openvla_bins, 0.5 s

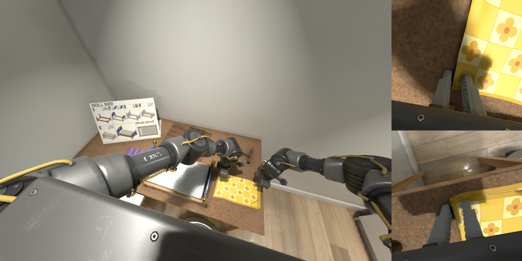R 370 313 785, 0 64 77, -27 74 -61, 18. L 165 269 822, 0 64 77, -27 74 -62, 17. Base. Camera 817, 0 -64 -77

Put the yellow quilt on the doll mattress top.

127 132 124 128 128 128 16 126 132 124 128 128 129 17 128 128 128
